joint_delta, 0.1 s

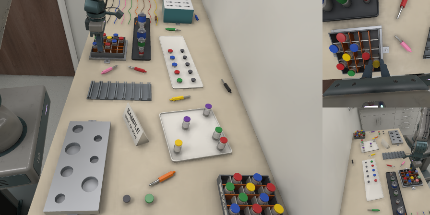R joints -37 29 17 105 -11 48 68, 380 378 52, 0 0 -100, -17 -99 0, 20. Torso joints 477. Camera 404 -495 587, 20 66 -72, 97 -22 7

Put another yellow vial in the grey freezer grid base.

R498506498501498493502496
